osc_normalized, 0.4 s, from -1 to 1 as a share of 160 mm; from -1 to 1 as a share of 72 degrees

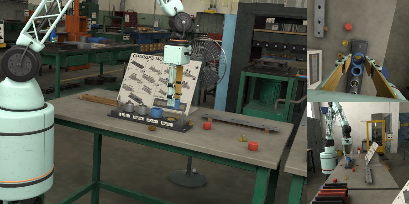R 426 -504 125, 0 -1 -100, -100 0 0, 53. Base. Camera -1044 -1097 481, 88 42 -23, 44 -89 8

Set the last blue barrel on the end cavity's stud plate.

[-0.019, 0.041, -0.230, -0.004, 0.000, 0.006, 0.52, 0.000, 0.000, 0.000]
